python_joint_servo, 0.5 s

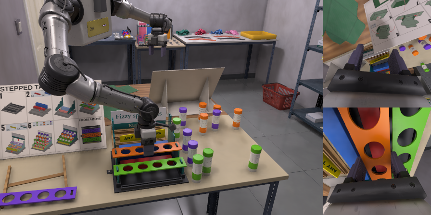R joints 48 54 -84 91 63 -63 13, 454 -349 98, 0 0 -100, 49 -87 0, 58. L joints 58 50 -69 140 74 -103 -13, 329 188 349, 0 0 -100, 99 -13 0, 60. Torso joints 532. Base. Camera 752 -1194 695, -25 87 -42, 96 28 2
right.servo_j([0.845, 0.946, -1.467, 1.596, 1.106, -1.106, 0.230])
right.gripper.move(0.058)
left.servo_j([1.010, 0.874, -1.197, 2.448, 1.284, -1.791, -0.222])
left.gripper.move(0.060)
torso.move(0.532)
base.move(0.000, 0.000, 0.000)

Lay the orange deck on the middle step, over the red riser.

right.servo_j([0.845, 0.945, -1.467, 1.596, 1.106, -1.107, 0.231])
right.gripper.move(0.069)
